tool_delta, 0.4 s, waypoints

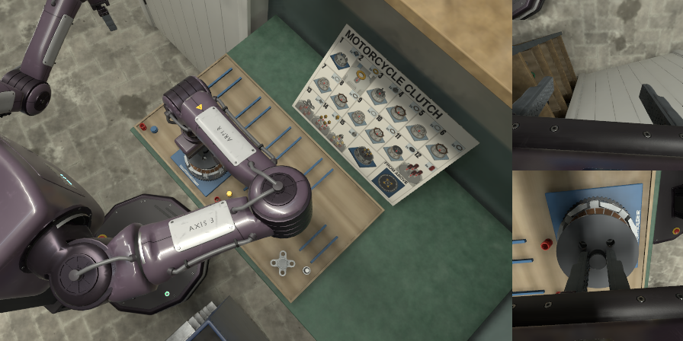R -128 937 311, 0 100 0, -74 0 -68, 21. L -428 929 730, 0 100 0, -39 0 92, 110. Base. Camera 1056, 1 97 26, 100 -1 0

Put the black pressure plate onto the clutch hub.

R500500511500500500479 L500500500500500500500 B500500500
